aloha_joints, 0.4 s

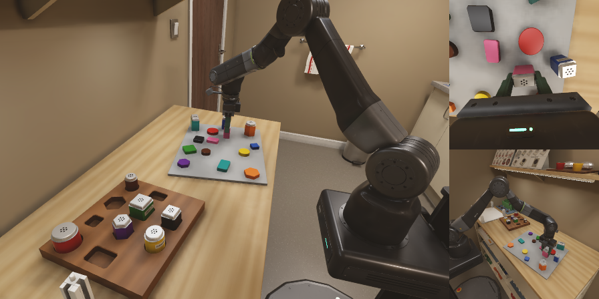R joints 36 57 62 0 61 -42, 528 -417 54, 0 0 -100, 11 -99 0, 45. Torso joints 499. Camera 384 537 497, 13 -86 -50, -98 -20 8
[0.624, 0.987, 1.090, 0.002, 1.063, -0.733, 0.41, 0.499]

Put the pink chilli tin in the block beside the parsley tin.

[0.623, 0.918, 1.064, 0.002, 1.159, -0.732, 0.31, 0.499]
